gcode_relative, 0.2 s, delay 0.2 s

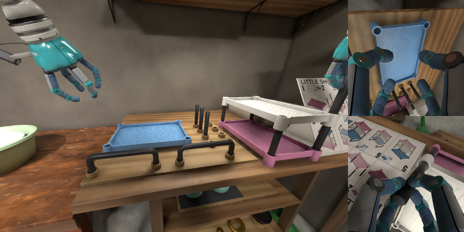R 301 -605 257, 5 -41 -91, 64 71 -29, 13, tips 0 -10 122, 13 0 122, 0 16 122, -13 0 122. L 560 78 236, 42 -26 -87, 77 61 19, 50, tips 0 31 123, 32 0 123, 0 -31 124, -32 0 123. Base. Head -21 20. Camera 164 -33 279, 88 -34 -34, -36 -93 0

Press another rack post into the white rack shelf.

T1 G91 G1 X0.3 Y0.7 Z0.8 A0.0 B0.0 C0.0 S0.0
T2 G91 G1 X0.0 Y0.0 Z0.0 A0.0 B0.0 C0.0 S49.8
